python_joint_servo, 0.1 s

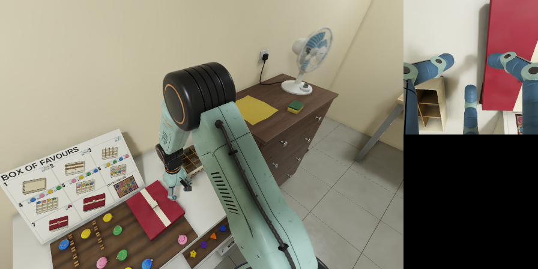R joints 3 39 111 -3 26 -64, 461 -31 71, 0 -3 -100, 43 90 -3, 48, tips 0 -32 147, 28 16 147, -28 16 147. Torso joints 318. Base. Camera 36 159 779, 61 -46 -65, -60 -80 0
arm.servo_j([0.050, 0.673, 1.933, -0.058, 0.461, -1.125])
arm.gripper.move(0.048)
arm.move_thumb(0.000, -0.032, 0.147)
arm.move_index(0.028, 0.016, 0.147)
arm.move_middle(-0.028, 0.016, 0.147)
torso.move(0.318)
base.move(0.000, 0.000, 0.000)

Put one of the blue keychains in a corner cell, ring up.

arm.servo_j([-0.077, 0.619, 2.073, -0.057, 0.383, -0.857])
